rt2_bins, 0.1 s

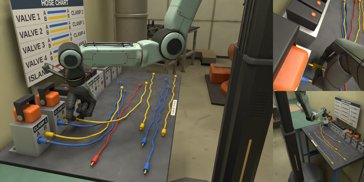R 524 230 42, 14 39 -91, -21 -89 -41, 0, tips 23 45 128, 24 73 131, 8 54 75, -14 52 67. Base. Camera 154 866 462, 19 -90 -39, -98 -21 0

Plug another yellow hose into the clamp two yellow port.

0 129 128 128 128 128 128 255 128 128 128 128 128 128 128 128 128 128 128 128 128 128 128
